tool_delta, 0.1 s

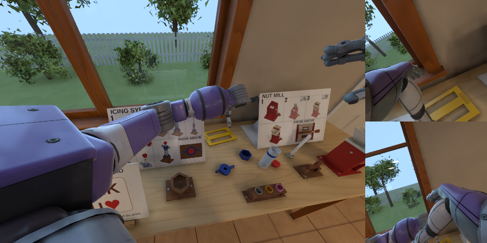R 268 68 209, -74 52 43, 29 -33 90, 96, tips 15 -12 123, 21 106 124, 4 106 125, -13 107 122. L 212 407 507, 13 99 5, 25 2 -97, 96, tips 15 23 117, 21 -116 118, 4 -117 119, -12 -118 115. Base. Camera 560, 0 65 76, 100 0 0

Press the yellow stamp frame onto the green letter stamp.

R500500500500500500500 L503503544501487496500t499500500i500500500m500500500r500499500
